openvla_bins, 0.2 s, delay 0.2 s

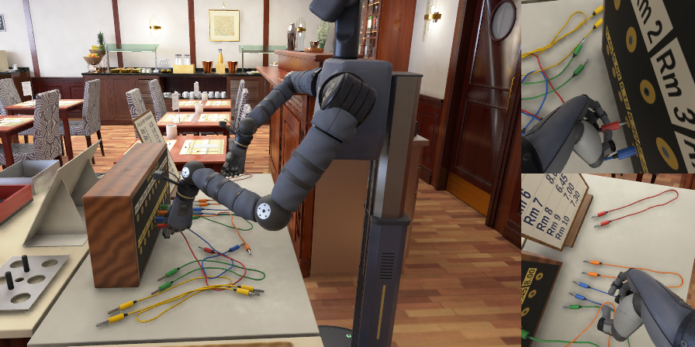R -153 10 1558, -44 81 -39, -5 41 91, 11, tips 17 28 106, 17 66 108, 7 43 74, -10 40 66, -21 39 59. L -309 174 1259, -54 46 71, -9 -87 49, 1, tips 16 -35 106, 19 -57 108, 6 -45 63, -10 -43 56, -22 -42 51. Camera 635, 1 -95 -31

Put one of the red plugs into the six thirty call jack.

128 128 128 128 128 128 31 128 128 128 128 128 128 128 128 128 128 128 128 128 128 128 125 129 126 128 128 128 0 128 128 128 128 128 128 128 128 128 128 128 128 128 128 128
